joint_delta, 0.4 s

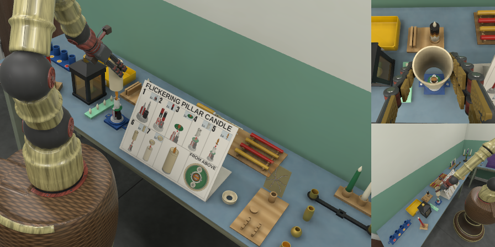R joints -19 -19 52 108 -74 21 -79, 549 81 285, 59 -16 -79, -26 -97 0, 53. Torso joints 248. Base. Camera -626 -565 1183, 73 21 -66, 35 -93 9

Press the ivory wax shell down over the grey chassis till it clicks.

R499479580460438494567490
